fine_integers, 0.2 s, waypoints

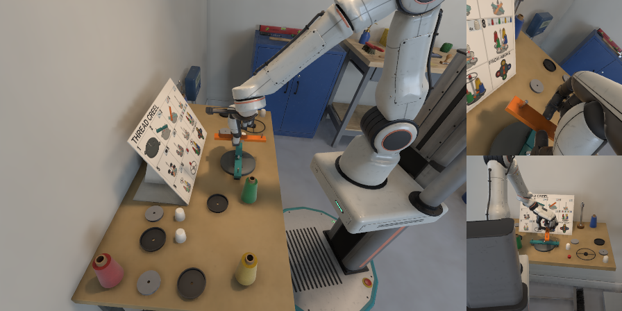R 458 -243 111, -4 -1 -100, -12 -99 2, 11, tips 25 43 154, 26 86 156, 9 64 89, -14 60 80, -31 59 73. Base. Camera 634 458 666, -18 -72 -66, -98 18 8
45789,-24338,11134,31204,-1858,-555,1062,2479,4323,15443,2563,8649,15614,899,6381,8923,-1448,5994,7994,-3088,5901,7252,0,0,0

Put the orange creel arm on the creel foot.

45989,-22648,6962,31140,-3426,-825,0,2640,5900,14790,2832,7045,14817,901,6324,8954,-1482,6037,7950,-2999,5868,7306,10,0,2
